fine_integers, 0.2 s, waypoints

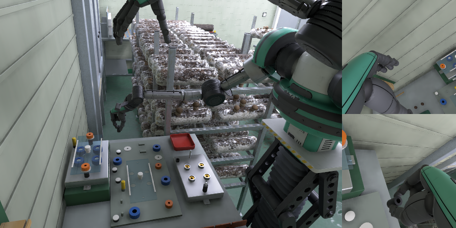R 607 -433 116, 1 0 -100, 71 -70 1, 5, tips 15 32 124, 16 59 125, 6 45 63, -10 42 56, -22 42 51. L 533 -51 605, 0 0 -100, -100 0 0, 96, tips 15 12 123, 21 -106 124, 4 -106 125, -13 -107 122, -28 -104 102. Base. Camera 604 525 720, -22 -85 -48, -97 22 6
60703,-43262,11625,28984,12101,213,499,1524,3182,12406,1648,5863,12544,641,4499,6314,-1046,4242,5582,-2205,4181,5073,53314,-5115,60531,22209,-22205,-60,9600,1504,1198,12309,2112,-10565,12424,395,-10619,12530,-1256,-10690,12154,-2812,-10440,10220,0,0,0

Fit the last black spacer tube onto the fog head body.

57228,-41352,12089,28791,12567,204,0,1599,4199,12102,1784,4850,12202,636,4503,6310,-1068,4265,5566,-2147,4138,5100,53262,-5108,60587,22213,-22207,-49,9600,1503,1197,12309,2112,-10565,12424,395,-10619,12530,-1256,-10691,12154,-2812,-10440,10220,10,-3,1
